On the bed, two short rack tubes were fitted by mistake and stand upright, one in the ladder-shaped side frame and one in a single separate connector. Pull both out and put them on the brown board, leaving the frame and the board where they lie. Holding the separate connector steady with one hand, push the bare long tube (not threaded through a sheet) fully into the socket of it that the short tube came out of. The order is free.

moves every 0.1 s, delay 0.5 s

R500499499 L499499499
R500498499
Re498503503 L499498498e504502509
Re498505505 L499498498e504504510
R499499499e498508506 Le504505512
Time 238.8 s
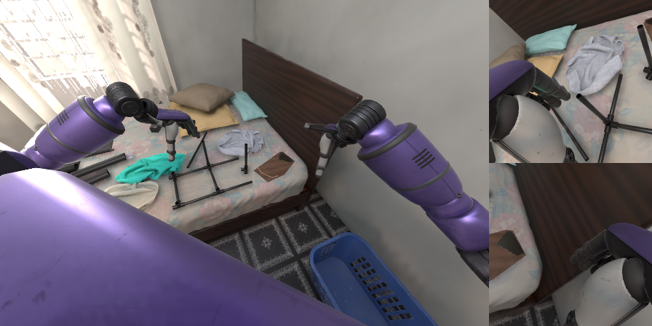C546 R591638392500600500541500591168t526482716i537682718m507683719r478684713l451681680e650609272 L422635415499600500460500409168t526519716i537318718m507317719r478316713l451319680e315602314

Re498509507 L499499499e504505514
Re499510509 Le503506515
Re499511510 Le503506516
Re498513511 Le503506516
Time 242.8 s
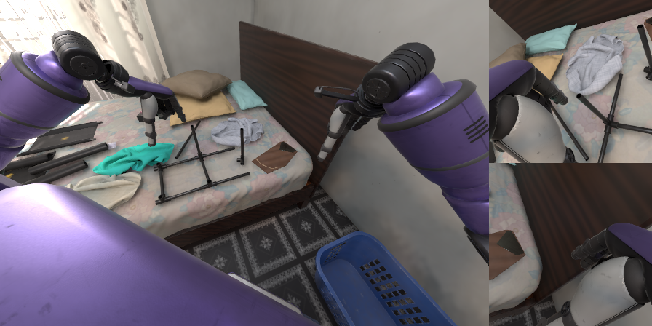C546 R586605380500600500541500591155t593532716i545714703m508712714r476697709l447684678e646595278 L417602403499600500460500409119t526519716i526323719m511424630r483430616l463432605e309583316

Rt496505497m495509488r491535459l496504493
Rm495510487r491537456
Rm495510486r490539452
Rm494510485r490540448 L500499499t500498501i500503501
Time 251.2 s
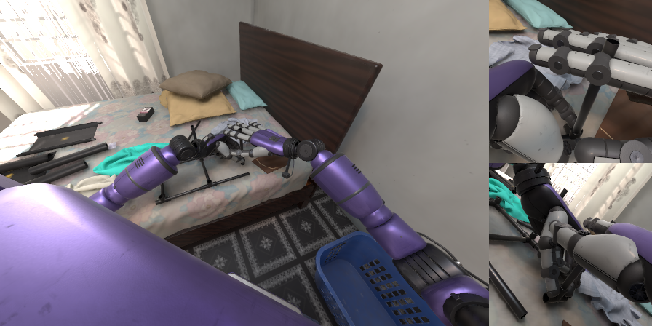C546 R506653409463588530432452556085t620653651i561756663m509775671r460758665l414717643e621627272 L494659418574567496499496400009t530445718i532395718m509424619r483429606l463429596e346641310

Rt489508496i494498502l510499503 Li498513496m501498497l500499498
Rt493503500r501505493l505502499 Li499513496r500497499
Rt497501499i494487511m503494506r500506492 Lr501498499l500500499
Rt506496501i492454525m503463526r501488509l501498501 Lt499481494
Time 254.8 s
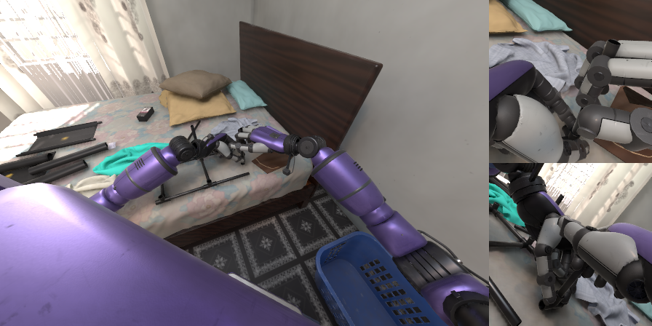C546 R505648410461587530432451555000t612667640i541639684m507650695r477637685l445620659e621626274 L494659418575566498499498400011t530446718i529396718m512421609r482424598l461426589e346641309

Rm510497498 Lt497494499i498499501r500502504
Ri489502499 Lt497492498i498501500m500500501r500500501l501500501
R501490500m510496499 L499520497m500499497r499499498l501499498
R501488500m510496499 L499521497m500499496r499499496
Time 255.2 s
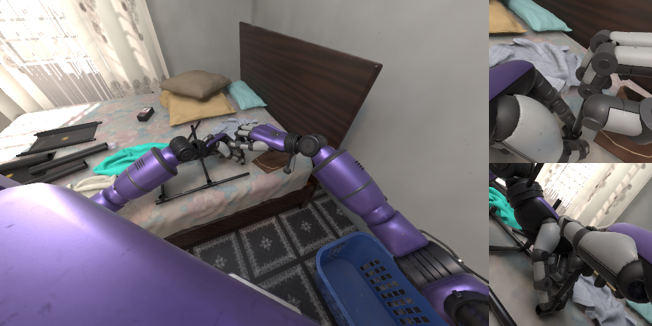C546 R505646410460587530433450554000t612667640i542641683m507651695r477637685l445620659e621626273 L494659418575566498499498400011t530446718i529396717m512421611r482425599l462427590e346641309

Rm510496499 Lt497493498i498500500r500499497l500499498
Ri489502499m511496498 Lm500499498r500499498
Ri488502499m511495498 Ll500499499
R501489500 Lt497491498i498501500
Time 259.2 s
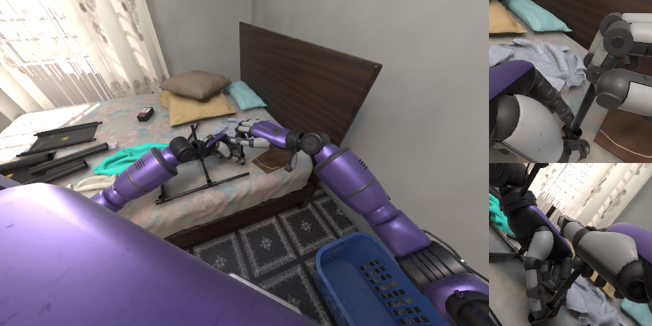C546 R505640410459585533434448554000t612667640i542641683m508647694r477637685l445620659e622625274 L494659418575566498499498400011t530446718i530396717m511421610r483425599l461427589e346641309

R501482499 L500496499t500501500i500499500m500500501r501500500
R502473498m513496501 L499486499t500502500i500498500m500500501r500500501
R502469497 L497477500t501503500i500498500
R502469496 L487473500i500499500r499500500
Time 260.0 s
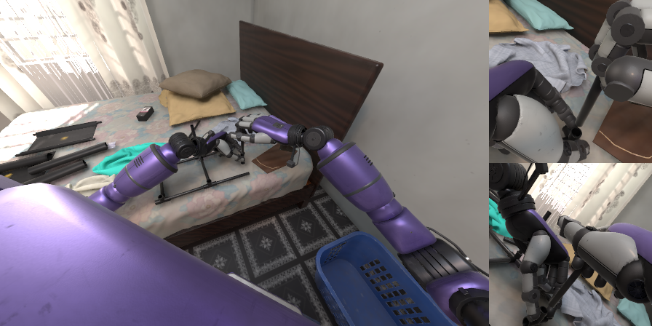C546 R506630409459585533434447554000t612667640i542641684m508647695r477637685l445620659e624621275 L493653418574568497500495400014t530448718i529394717m511421611r483425599l461427589e347640312

R500497499 Lt499500500i499498501m499500509r500500507l502503505e501497506
Lt499500500r500499506l501502505
Lm500500504r500500504
L499499499i499500500m500500503l500499502
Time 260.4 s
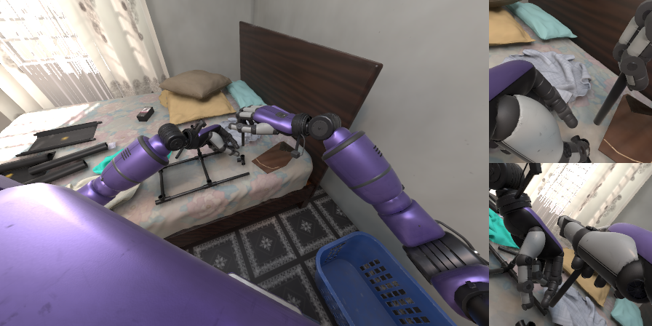C546 R507620408459585533434448554000t612667640i542641684m508647694r477637685l445620659e625617278 L485645418573568497501495400017t528450718i528389719m511423619r483430606l462430596e339633312

Lm499500502l501499502
Rm513497500 Li500501500l501499502
R499498499
hold
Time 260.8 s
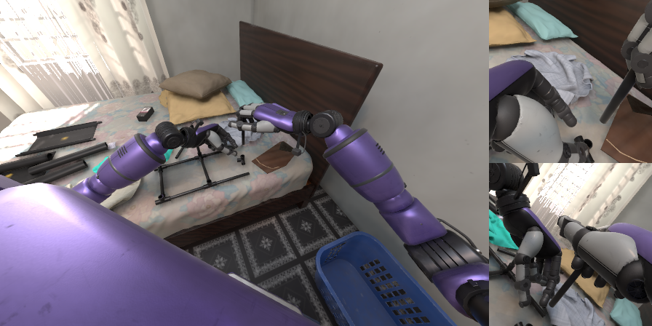C546 R507619408459585533434448554000t612667640i542641684m508647694r477637685l445620659e625617278 L484645418573568496500495400019t527450718i527386720m511424628r483430614l463433602e338631313

Ri487500498 Li501500500m499500501
hold
hold
Lm499500500
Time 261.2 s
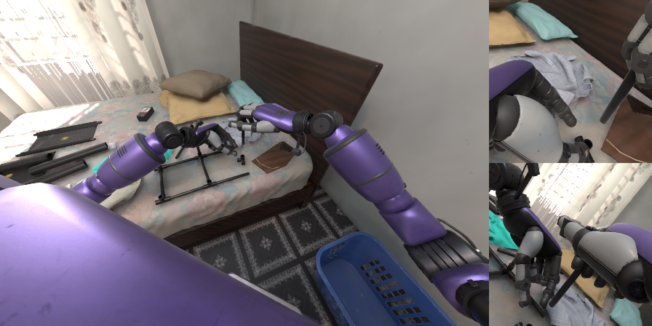C546 R507619408459585533434448554000t612667640i542641684m508647694r477637685l445620659e625617278 L484645418573568496500495400018t527450718i527386720m510424629r483430615l463432604e338631313

Lt499506501i501491502m498500505
Lt499525504i503470504m497493534
Lt499547503i505458504m496457573
Lt501554498i509457499m501417576
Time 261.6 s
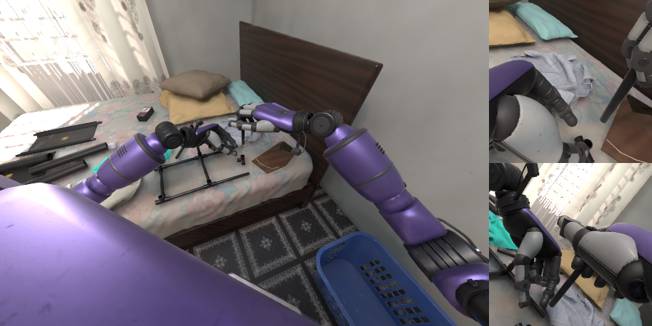C546 R507619408459585533434448554000t612667640i542641683m508647694r477637685l445620659e625616278 L484645418573568496500495400018t527450718i529386720m510424630r483430615l463432604e338631313

Lt502537496i509467495m500405547
Ri487500499m514498500 Lt501523495i510475494m499448513
Li505486496m501474500
Li500495498m501489500
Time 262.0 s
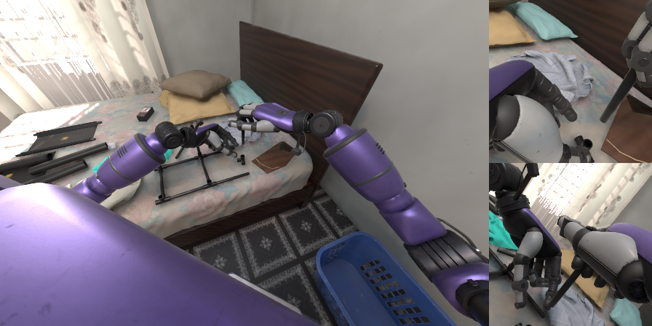C546 R507619408459585533434448554000t612667640i542641683m508647694r477637685l445620659e625617278 L484645418573568496500495400064t525476722i535355725m508416672r483430615l463432604e338631313

hold
Lm501497500
Li499501501m501499500
hold
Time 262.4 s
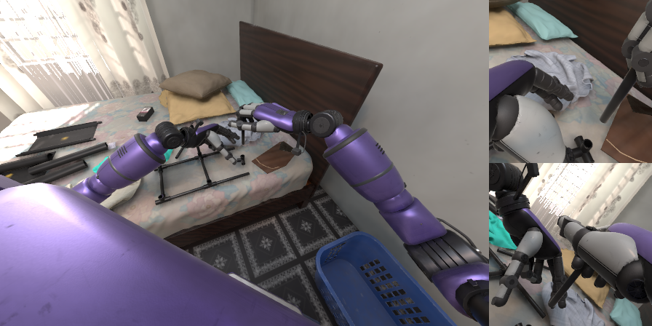C546 R507619408459585533434448554000t612667640i542641684m508647694r477637685l445620659e625617278 L484645418573568496500495400168t527517717i545319719m508326719r483430615l463432604e338631313

Li499500500m501500500
Le504501505
Li499499499m501500500e497490509
Ri487499499 Li499499500m501500500e490480514
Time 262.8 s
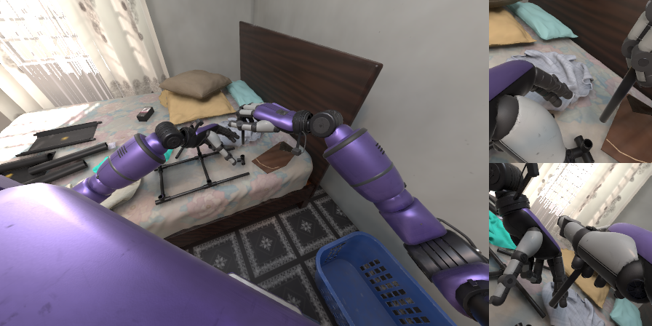C546 R507619408459585533434448554000t612667640i542641684m508647694r477637685l445620659e625617278 L484645418573568496500495400168t527519716i543317718m509317719r483430615l463432604e338631313

Le487475516
Le488475515
Le490475515
Le492476515
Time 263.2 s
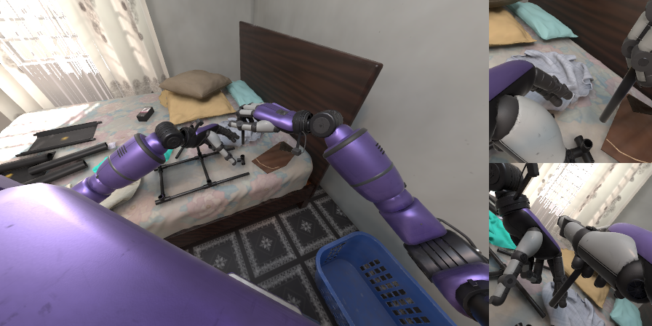C546 R507619408459585533434448554000t612667640i542641684m508647694r477637685l445620659e625617278 L484645418573568496500495400168t527519716i542318718m510317719r483430615l463432604e336629314

Le493477514
Ri487498498 Le495478514
Le496479514
Le498481513
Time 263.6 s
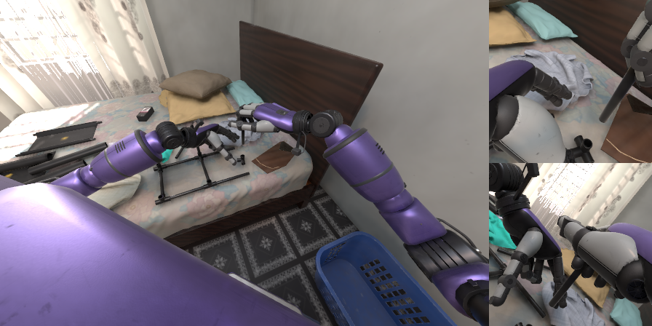C546 R507619408459585533434448554000t612667640i542641684m508647694r477637685l445620659e625617278 L484645418573568496500495400168t527519716i541317718m511317719r483430615l463432604e329617319

Le501489510
hold
hold
hold
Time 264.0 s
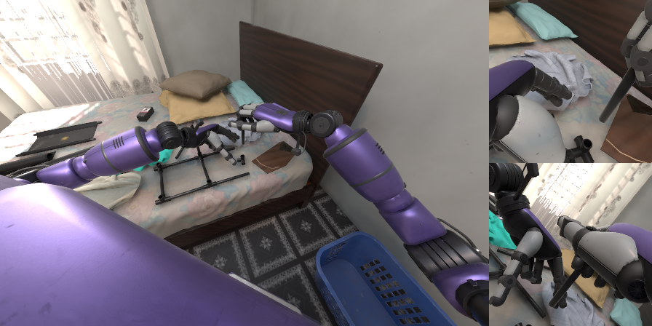C546 R507619408459585533434448554000t612667640i542641683m508647694r477637685l445620659e625617278 L484645418573568497500495400168t527519716i541317718m511317719r483430615l463431604e324605324

hold
hold
R500499499 L499499499500500499500t500496501i500501500m500501500
R505499501499500498500 L500496499501499496500t500485501i500509501m500510500
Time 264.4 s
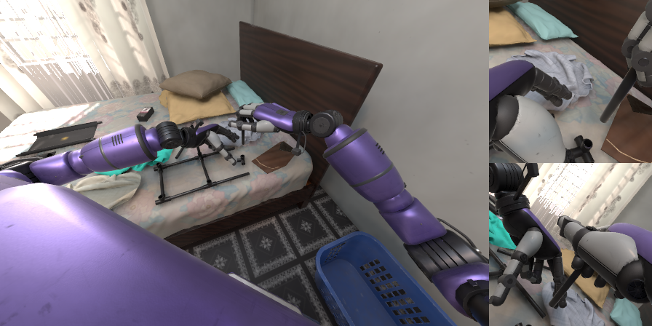C546 R507619408459585533434448554000t612667640i542641683m508647694r477637685l445620659e625617278 L484645418573568496500495400168t527519716i541317718m511317719r483430615l463431604e323601325

R512500503497500496500i487498499 L501493499501498492500t499483501i500514501m500512500
R517500505496500495500 L501490499501498488500t499487500i500513500m500512500
R520501506495500495500 L502488498502498485500t499487500i500511500m500512500
R517501505496500495500 L503487498502497483500t500486500i500511500m500512500
R512499504497500496500 L504487498502497483500t500486500i500512500m500512500
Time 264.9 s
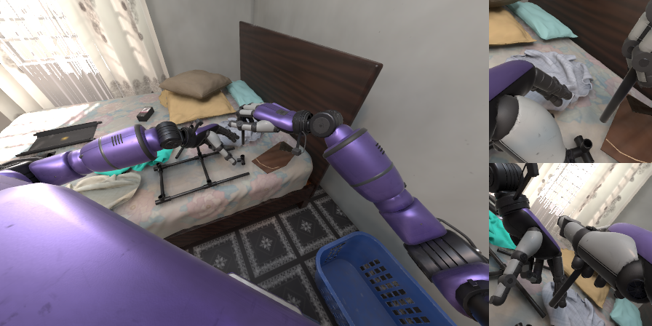C546 R508619409460586532433449554000t612667640i542641683m508647694r477637685l445620659e626616278 L484644418575566497500495400165t527512717i541321719m511320719r483430615l463431604e322601324

R505499501i487499499 L504487498502497482500t500487500i500512500m500512500
L504486498501496482500t500489500i500512500m500512500
L504487498501496482500t500491500i500512500m500512500
L505486498502497482500t500491500i500512500m500512500
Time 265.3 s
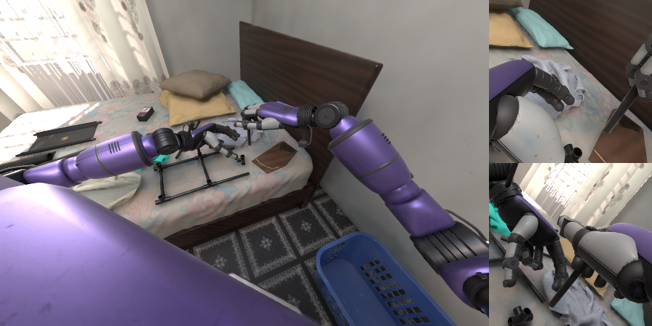C546 R516620411466590526430457557000t612667640i542641683m508647694r477637685l445620659e628609282 L486638418587550501502498400128t526492718i541339720m511337719r483430615l463431604e320606316

R500499499 L505487498502497482500t500492500i500512500m500512500
L505488498501496483500t500492500i500512500m500512500
L504491499501497487500t500492500i500512500m500512500
L503494499501498490500t500491500i500512500m500512500
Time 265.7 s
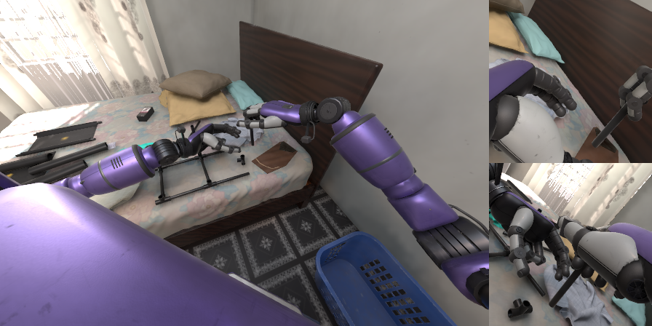C546 R518620411468591525429460557000t612667640i542641684m508647694r477637685l445620659e628607283 L488630418596527506506499400097t526478718i541355719m511353719r483430615l463431604e324622305

Rm514498501 L501495499t500491500i500512500m500512500
Lt500491500i500512500m500512500
L500498499t500491500i500505500m500510500
Lt500490500i500505500m500505500
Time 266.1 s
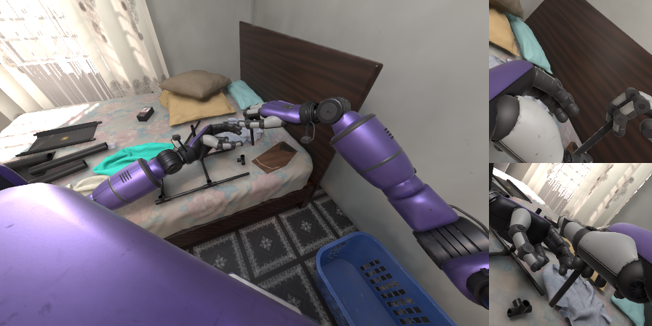C546 R518621411468591525429460557000t612667640i542641684m508647694r477637685l445620659e628607282 L491624418599505509509500400071t526468718i541371720m511369719r483430615l463431604e333638294

Rm514498500 L500500499t500499500m500501500
Lt501493498i500507499m500505499r500499497l500500497
Lt500499500i500501500m500501500r499500500l500500501
R499498499 Lt501491499i500503499m500503499r500499498l500500498
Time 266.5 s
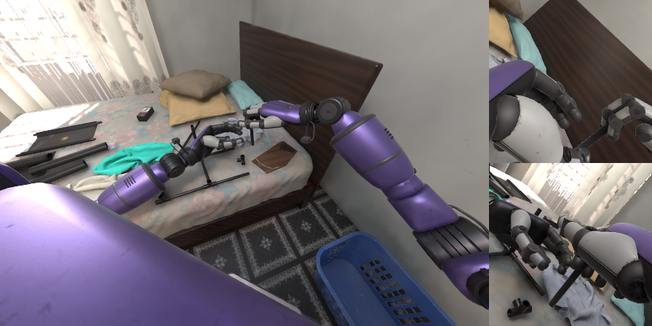C546 R518620412468591525429459557000t612667640i542641684m508647695r477637685l445620659e628607282 L491623418599500510510500401045t526456718i541385720m511384719r483430615l463431604e336641292

Ri487498498 Lt500501501i500497500m500499500r500500502l500500502
Lt500500501
Lm500499501
Ll501500500
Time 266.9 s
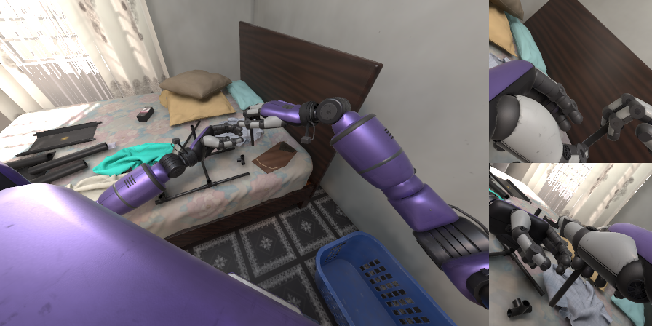C546 R518621412468591525429459557000t612667640i542641684m508647695r477637685l445620659e628607282 L491623418599500510510500401033t527449717i541390719m511389719r483430614l463431603e336641292

L503499499500500499500
L510499499
Rm514498500 L515499500499500498500
L517499500498499498500
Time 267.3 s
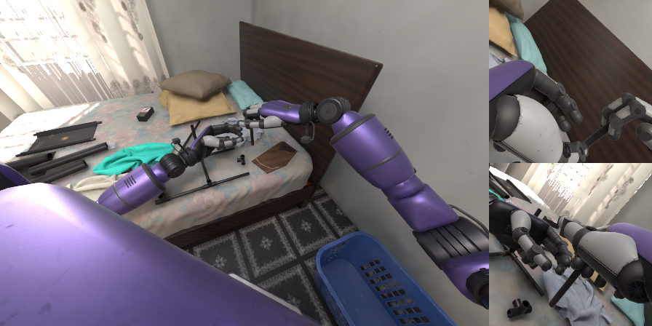C546 R517620412468591525429459557000t612667640i542641683m508647694r477637685l445620659e628607282 L491623418599500510510500401035t527448718i541387719m511388719r483430616l462432604e336641292

L516500500499499498500
L517499499499500498500
Ri487499499m514499500 L516499500499500498500e519510509
L514499500499499499500e519510507
L510499500499499499500e516508505
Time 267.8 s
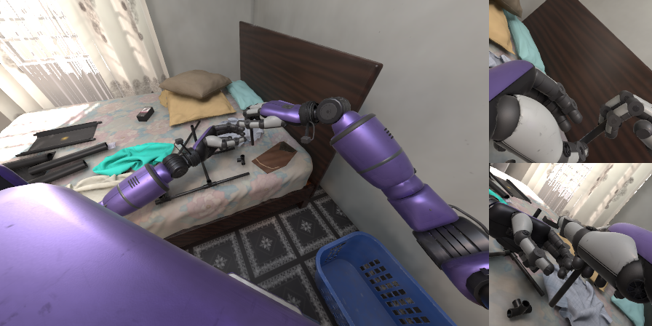C546 R517620412468591525429459557000t612667640i542640683m508647694r477637685l445620659e628607282 L496623418599498510510499400035t527448718i541387719m511388719r483430616l463432604e342646293

Le510505504
R500500500
hold
Lt500494500i500504501m500505500
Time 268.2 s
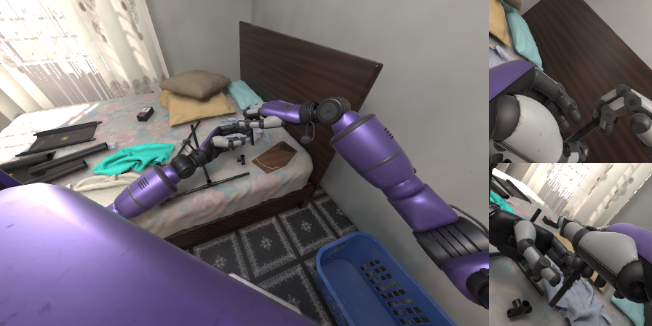C546 R517620412468591525429459557000t612667640i542641684m508647694r477637685l445620659e628607283 L503623419599495510510498401035t527448718i541387719m511388719r483430616l463432604e349650294

hold
Lt500494500i500505500m500505500
Lt499495500i500507500m500505500
Ri487498498 Lt499495500i500507500m500505500
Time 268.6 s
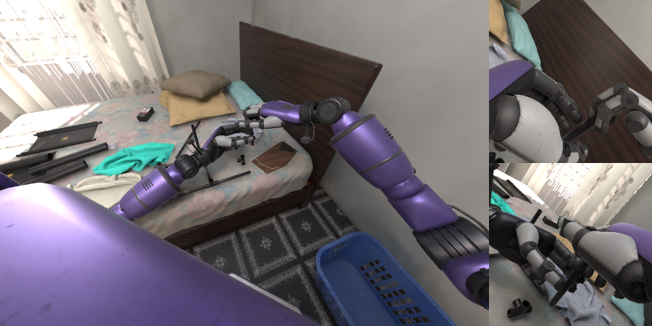C546 R518621412468591525429459557000t612667640i542641684m508647694r477637685l445620659e628607283 L505622419599494511510497401035t527448718i541387719m511388719r483430616l463432604e351651294

Rm514498500 Lt500495500i500506500m500505500
Lt500494499i500502499m500506499
Lt500494499m500500499
Li500505499m500502499r500500499
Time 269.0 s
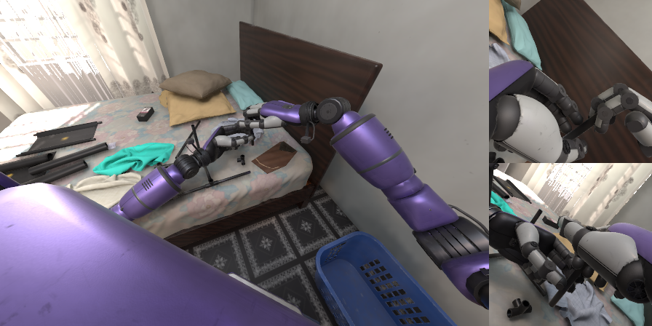C546 R518620412468591525429459557000t612667640i542641684m508647694r477637685l445620659e628607283 L505622419599494511510497401023t527442718i541392720m511393719r483430616l463432604e351651294

Ri487499499 Lt501487496i499510498m500507497r500499496l500499496
Lt502479493i498514496m499512495r500500495l501499495
Lt502476492i497515495m499512495r500500495
Lt502476492i497515495m499513495r500500495l501499496
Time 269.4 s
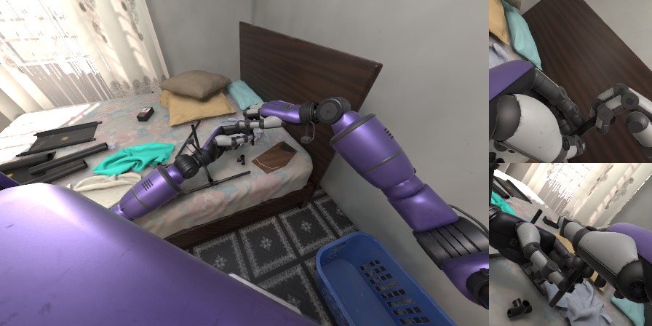C546 R517620412468591525429459557000t612667640i542640683m508647694r477637685l445620659e628607283 L505622419599494511511497401013t526437718i542397720m511398720r483430616l463432604e351651294

Lr500499495l501499496
Lt503476491r499499495l501499496
Lr499499495l500499496
hold
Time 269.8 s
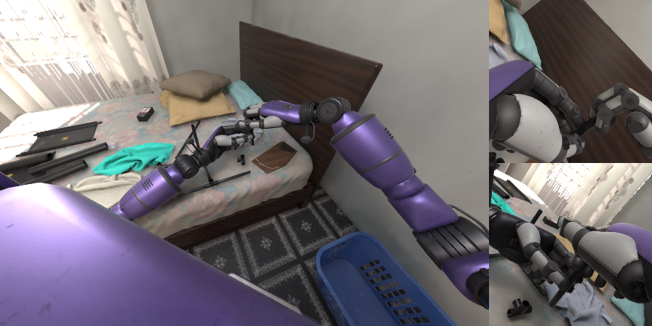C546 R517620412468591525429459557000t612667640i542641683m508647694r477637685l445620659e628607283 L505622419599494511511497401010t526435718i542398720m511399719r483429611l463431600e351651294

Ri499505504m501501501 Lr500499495l500499496
Rt502497502i502530515m501519510r499507504l500501501
Rt505492506i509576508m501558517r496538515l496516510 Lr500498497l500499497
Rt509490507i514598482m502593501r490583507l486550514
